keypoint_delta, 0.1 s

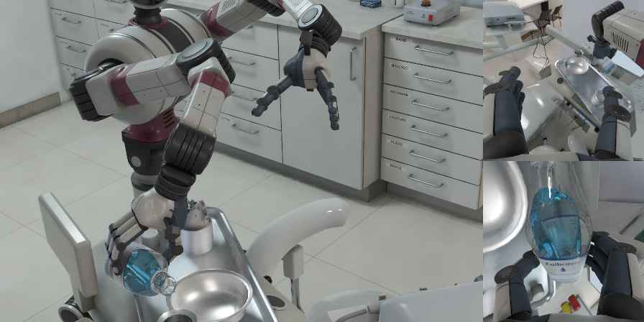R -227 723 1057, -47 88 -13, -81 -48 -34, 62, tips 0 -41 145, 23 38 146, 0 38 147, -23 38 147. L 73 542 1272, -28 45 -85, -95 0 32, 126, tips 0 76 145, 23 -74 147, 0 -74 147, -23 -74 147. Camera 814, -3 45 89, 100 6 0

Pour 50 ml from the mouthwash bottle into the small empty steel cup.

R500499500489493496512506505t500527494i500485498m500484498r500486498 L500500500
